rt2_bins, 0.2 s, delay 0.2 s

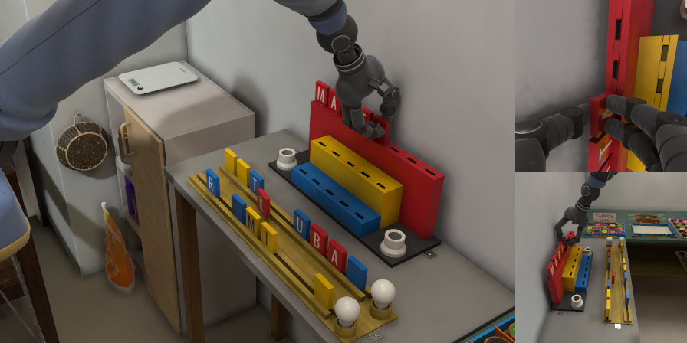R 795 -554 206, 49 -13 -86, -83 24 -51, 11, tips 0 -19 178, 15 14 177, -15 15 176. Camera -241 -1166 841, 61 57 -54, 68 -73 0

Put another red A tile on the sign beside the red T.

0 128 129 130 128 128 128 221 128 127 128 128 130 128 128 130 128
